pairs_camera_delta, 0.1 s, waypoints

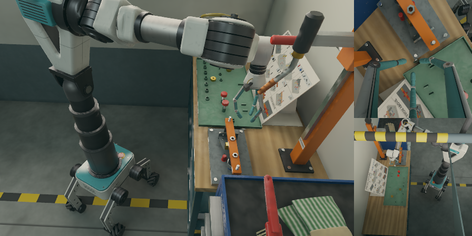R 299 -7 983, 1 82 58, -38 -53 76, 43, tips 0 -28 199, 25 14 200, -24 14 199. Base. Camera 1583, 2 -69 -72

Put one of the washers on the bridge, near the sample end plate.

position x=-1 y=+22 z=+17 rotation rx=-3.6 ry=+19.5 rz=+16.1 grip=+1 thumb thumb_x=+0 thumb_y=+0 thumb_z=+0 index index_x=+0 index_y=+0 index_z=-1 middle middle_x=+0 middle_y=+0 middle_z=+0 | base forward=+0 left=+0 turn_left=+0.0
